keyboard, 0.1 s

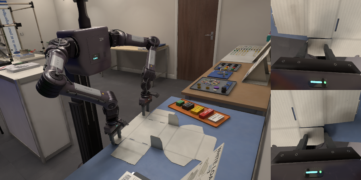R -158 657 869, 4 100 7, -53 8 -84, 52. L 29 658 1163, -4 100 -7, -53 -8 -85, 52. Base. Camera 675, -3 38 93, 100 7 0

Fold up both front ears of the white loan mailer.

R> d2 r7 w2 x1 L> a2 r7 s2 x1
